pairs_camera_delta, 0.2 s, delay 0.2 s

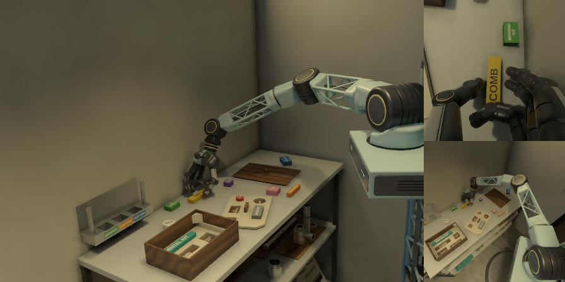R -54 213 1939, -26 96 -9, -81 -17 56, 44, tips 0 -35 176, 30 32 178, 0 32 178, -30 -25 119. Camera 838, -6 -95 -31

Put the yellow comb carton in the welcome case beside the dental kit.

position x=+1 y=+9 z=+3 rotation rx=+0.1 ry=+0.0 rz=+0.1 grip=+1 thumb thumb_x=+0 thumb_y=+0 thumb_z=+0 index index_x=+0 index_y=+0 index_z=+0 middle middle_x=+0 middle_y=+0 middle_z=+0 ring ring_x=+0 ring_y=+0 ring_z=+1
